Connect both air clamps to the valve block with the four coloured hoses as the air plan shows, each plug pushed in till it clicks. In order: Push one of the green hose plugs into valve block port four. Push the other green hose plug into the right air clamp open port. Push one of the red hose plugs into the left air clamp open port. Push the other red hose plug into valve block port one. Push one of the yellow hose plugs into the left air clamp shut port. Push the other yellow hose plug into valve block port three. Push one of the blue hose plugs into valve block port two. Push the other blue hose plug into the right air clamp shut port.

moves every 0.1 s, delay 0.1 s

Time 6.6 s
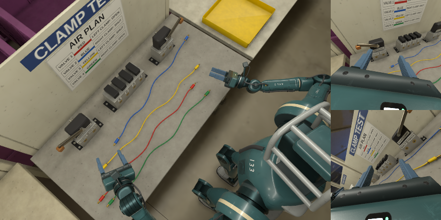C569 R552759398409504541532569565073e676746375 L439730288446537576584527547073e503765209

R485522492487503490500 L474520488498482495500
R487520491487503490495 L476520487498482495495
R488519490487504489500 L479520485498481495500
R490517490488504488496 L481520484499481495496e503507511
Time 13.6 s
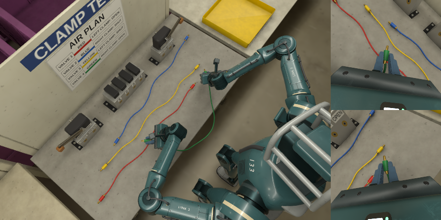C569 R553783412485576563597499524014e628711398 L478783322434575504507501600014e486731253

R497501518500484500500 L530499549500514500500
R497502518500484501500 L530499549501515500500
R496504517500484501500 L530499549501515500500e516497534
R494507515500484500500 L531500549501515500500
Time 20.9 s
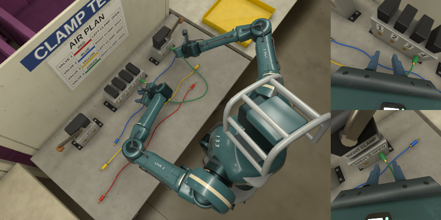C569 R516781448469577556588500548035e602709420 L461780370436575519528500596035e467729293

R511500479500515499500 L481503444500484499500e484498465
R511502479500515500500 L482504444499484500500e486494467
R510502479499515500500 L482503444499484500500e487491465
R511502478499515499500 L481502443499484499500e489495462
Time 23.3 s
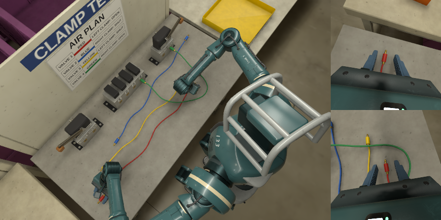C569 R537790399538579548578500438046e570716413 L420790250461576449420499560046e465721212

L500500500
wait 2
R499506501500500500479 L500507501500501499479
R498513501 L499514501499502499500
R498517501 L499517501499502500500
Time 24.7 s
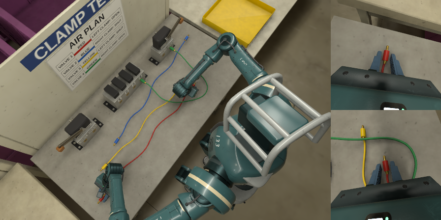C569 R536801399538579548578500438025e568721412 L420801251460576449422500562025e464724215

hold
R500500500500500500500
hold
hold
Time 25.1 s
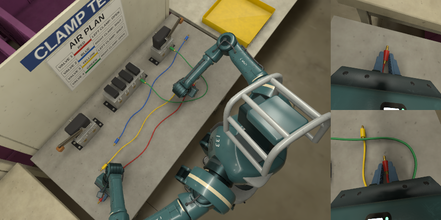C569 R536801399539579548578500437014e568722412 L420801251460576449422501562014e464724215

hold
R498491500500495500500 L499493501500505500500
R496481499500489500500 L499485503500511500500
R489474496500485500500 L499478508500515500500
R481471492500482500500 L498475513500518500500
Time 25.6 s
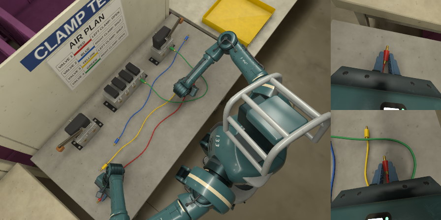C569 R535797399535579551583500444014e569719412 L420798251456576452427500568014e465723213

R470474487500481500500e484481491 L498476522500519500500
R463481483500481500500e476484485 L499480530500519500500e499493500
R458488480500481500500 L499485535500519500500
R457492479500480501500 L499489537500519500500
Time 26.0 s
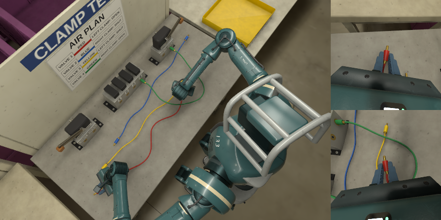C569 R523786394519579558595500469014e562711408 L420787260445576467449501586014e466720210

R457496478500480501500 L500494538500519500500
R456498478500481500500 L500496539501520500500
R456499478500481500500 L500497539501520500500
R456499478500480501500 L501498539500519500500
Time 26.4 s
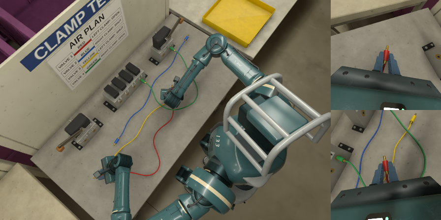C569 R504784385502579562600499498014e551710400 L420784277437576484476500597014e464720215

R456499477500480501500e482498480 L501499540500519500500
R456500477499480501500e483499480 L501499540501519500500
R457499477500481501500e486500482 L501499539501519500500
R456499476500480500500e485501479 L502499540500520501500
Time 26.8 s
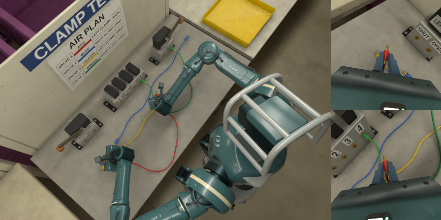C569 R482783375481579559595500531014e541710389 L421783297436576506509500600014e460720223

R456500477500480500500 L501501539500520501500
R456501478499480501500 L500503538501519500500e494499516
R457505480499481501500 L497509535501519500500
R458511485500481501500 L494515531500519500500
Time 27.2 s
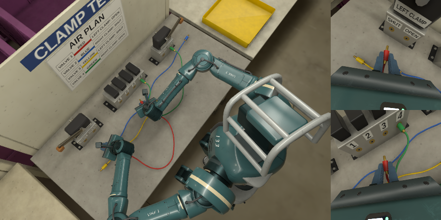C569 R462783365464579550581500558014e535713380 L421784314439576525538500593014e457720229

R466516496500482500500 L489516523500518500500
R475516507500484500500 L486512517500516500500
R484511511499489501500 L488506511500511500500
R490505509499494501500 L492502506501506500500
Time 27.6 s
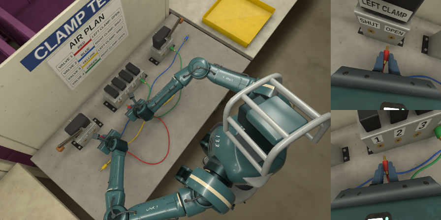C569 R449790365453579540565499576014e534718378 L417790324447576539560500580014e456722233

R495500505 L496500503
hold
hold
hold
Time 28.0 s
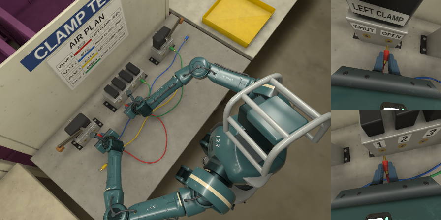C569 R447790366451579538562500579014e534718379 L415790325449575541563500578014e456722233

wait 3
R497500501 L498500501499500499500
R494500502500501500500 L497500503
R493500502 L496500504
R493500503 L496500504
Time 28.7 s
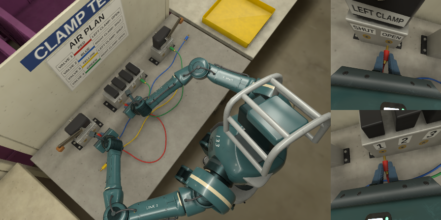C569 R446790367452579538562500578014e534719378 L414790325449576541562500578014e456722234

R494500504 L495499504500499500500
R494500505 L494499505
R493500505 L493500505
R492500505 L492500506
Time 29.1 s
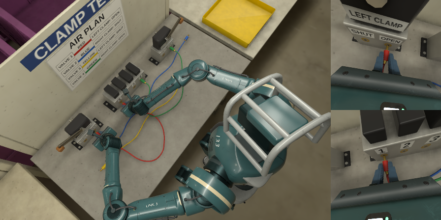C569 R443790369452579538563500578014e533720377 L412790327449576540562500579014e456722237

R492500506 L492500506
R489500508 L489500507e498497509
R488500509501500501500 L488500508
R486500511 L486499510
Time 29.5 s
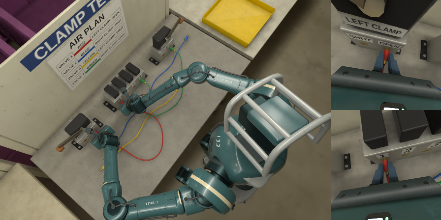C569 R441790370453580538563500578014e532721375 L410791329450577539562500579014e455721240

R486500511 L486499510
R490500508 L490500507
R493500505 L495500503
R497500502 L499500501
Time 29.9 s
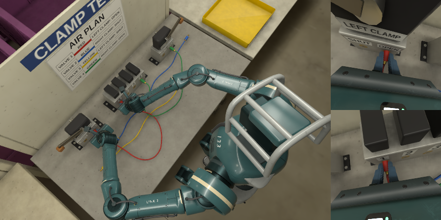C569 R440790371454580538563499578014e532723373 L409790330450578539562500579014e455721242

R499500500 L501500499
R501500500 L502500498
hold
hold
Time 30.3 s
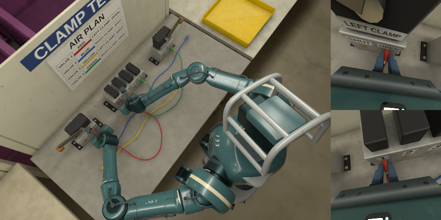C569 R440790371452579539563500578014e532722375 L409790330449576540562500579014e455722240

hold
hold
R501499499
R502499499 L502499498
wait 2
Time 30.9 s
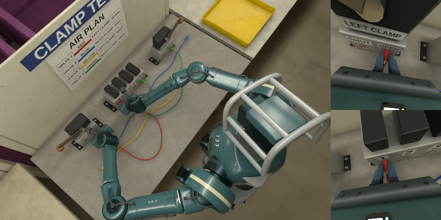C569 R440790371452579539563500578014e532722375 L409790330449576540562500579014e455722240

R502499498500500500521 L502499498500500500521
hold
hold
hold
hold
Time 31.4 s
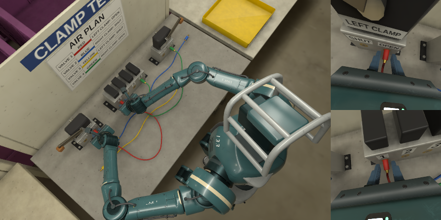C569 R440790370452578539563500578035e533721375 L410790329449576540562500578034e455722239

hold
R502495499500503500500e499494498 L500498499500498500500
R506488497500507500500e498487497 L501496498500494500500
R514481499500511500500e500483502 L503492496500489500500
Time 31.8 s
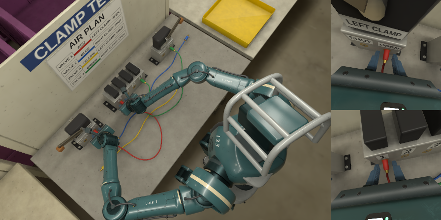C569 R441789371452579540564500577035e532720375 L409790329449576540561500579035e455721239

R524478505500515500500 L504488494500485500500
R533481514500518500500 L504486493500483500500
R540489522500519499500 L505487491500482500500
R543496527500519499500 L506488488500483500500
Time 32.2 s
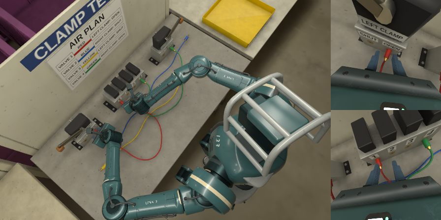C569 R451781372461578549579501562035e534713379 L411785327442576528543500590035e455720241

R545500530500519500500 L506490484500483500500
R545502531500519500511e517493524 L505494481499482500511
R543503531501518499500 L505497481499483500500e499496503
R544503531501519499500 L505499481500483500500e499496503
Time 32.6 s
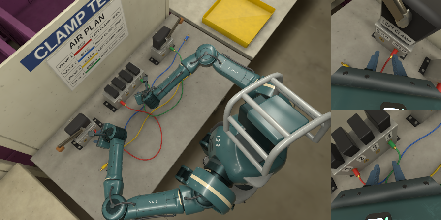C569 R470780384476578557593501538036e542709390 L413781320436576512518500598041e455720241

R544503529500519500500 L505500480500483500500e500501501
R544503529500519500500 L505502479500483500500
R544503530500519499500 L504503479500482500500
R544504529500518499500 L504504480499483499500
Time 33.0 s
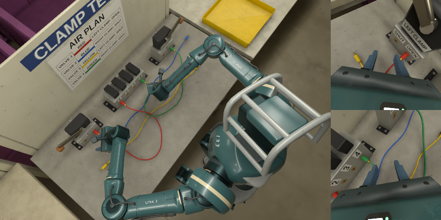C569 R492781398495578563600501507046e553708402 L415781310435576493489499599046e455720241

R544503529500518499500 L505503480499483500500
R544503528500518499500e526498518 L505504480500483500500
R542503527501518500500e524498515 L505505481500483500500
R543503528501519500500 L505506480500482500500
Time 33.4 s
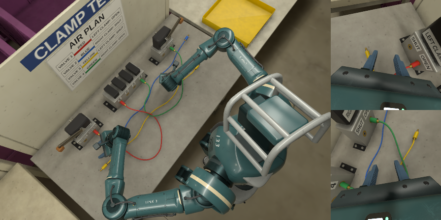C569 R509782409510578562599500483046e562708408 L417783302439576478466500594046e455721242

R544503528500519499500 L505507481500482500500
R543504528500518499500 L505507482499483500500
R543506527500518499500 L505509482499483500500
R539509524500517500500 L505510485500484500500
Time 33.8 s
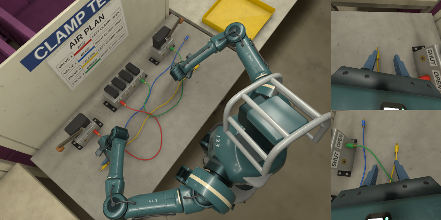C569 R530784422529578556589500454046e579709416 L419786293448576461440500580046e455724242

R533512520500516500500e519504506 L504510488500485500500
R523512514501512499500 L503508492500488500500
R513510509501508499500 L501507495500493500500
R506507504500504500500 L501504498500497499500
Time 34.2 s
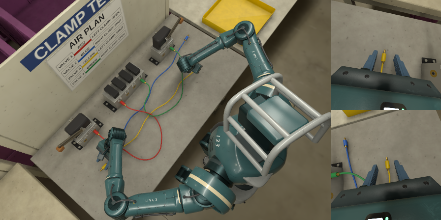C569 R543789429540577549578500437046e585711418 L421789288456576452426500567046e455726243

R503504501
L500500500500500500500
hold
hold
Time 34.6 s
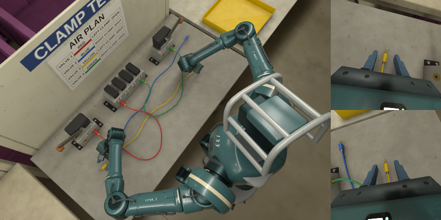C569 R545791430542577548575500434046e586712418 L421791288458576451424500565046e455727244

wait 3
R499500500
R498500500
R499500500
hold
hold
